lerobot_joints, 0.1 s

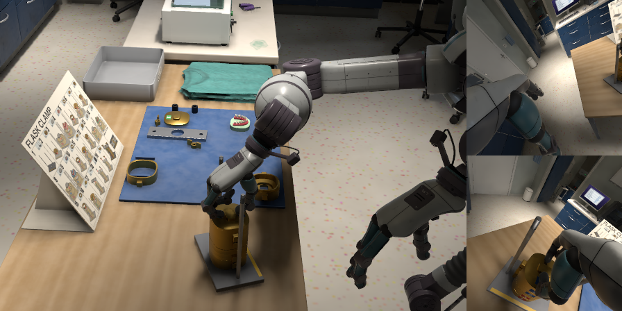R joints 103 18 -75 100 46 -83 60, 746 152 148, 0 1 -100, 95 30 0, 13, tips 25 34 133, 26 81 135, 9 54 89. L joints 83 111 -38 136 81 -73 58, 476 491 322, 1 0 -100, -92 -39 -1, 119, tips 22 14 152, 30 -130 154, 6 -130 154. Torso joints 435. Base. Camera 792 1243 1019, -4 -84 -54, -100 2 4
{"right_j1.pos": 103.0, "right_j2.pos": 17.8, "right_j3.pos": -74.7, "right_j4.pos": 100.1, "right_j5.pos": 46.1, "right_j6.pos": -83.4, "right_j7.pos": 59.9, "right_grip.pos": 11, "right_thumb_x.pos": 24.7, "right_thumb_y.pos": 34.4, "right_thumb_z.pos": 133.2, "right_index_x.pos": 26.5, "right_index_y.pos": 81.4, "right_index_z.pos": 135.1, "right_middle_x.pos": 8.7, "right_middle_y.pos": 53.7, "right_middle_z.pos": 89.4, "left_j1.pos": 82.7, "left_j2.pos": 110.8, "left_j3.pos": -37.7, "left_j4.pos": 135.8, "left_j5.pos": 81.1, "left_j6.pos": -72.9, "left_j7.pos": 57.8, "left_grip.pos": 100, "left_thumb_x.pos": 21.5, "left_thumb_y.pos": 13.7, "left_thumb_z.pos": 151.9, "left_index_x.pos": 29.9, "left_index_y.pos": -129.6, "left_index_z.pos": 153.6, "left_middle_x.pos": 5.8, "left_middle_y.pos": -130.1, "left_middle_z.pos": 154.5, "t1.pos": 434.7, "forward.pos": 0.0, "left.pos": 0.0, "turn_left.pos": 0.0}

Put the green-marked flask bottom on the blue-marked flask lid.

{"right_j1.pos": 103.8, "right_j2.pos": 17.5, "right_j3.pos": -74.2, "right_j4.pos": 99.9, "right_j5.pos": 47.0, "right_j6.pos": -84.5, "right_j7.pos": 59.4, "right_grip.pos": 11, "right_thumb_x.pos": 24.6, "right_thumb_y.pos": 34.3, "right_thumb_z.pos": 133.1, "right_index_x.pos": 26.5, "right_index_y.pos": 81.4, "right_index_z.pos": 134.8, "right_middle_x.pos": 8.7, "right_middle_y.pos": 54.2, "right_middle_z.pos": 91.6, "left_j1.pos": 82.7, "left_j2.pos": 110.8, "left_j3.pos": -37.8, "left_j4.pos": 135.8, "left_j5.pos": 81.1, "left_j6.pos": -72.9, "left_j7.pos": 57.8, "left_grip.pos": 100, "left_thumb_x.pos": 21.5, "left_thumb_y.pos": 13.7, "left_thumb_z.pos": 151.9, "left_index_x.pos": 29.9, "left_index_y.pos": -129.6, "left_index_z.pos": 153.6, "left_middle_x.pos": 5.8, "left_middle_y.pos": -130.1, "left_middle_z.pos": 154.5, "t1.pos": 434.7, "forward.pos": 0.2, "left.pos": -0.1, "turn_left.pos": 0.0}
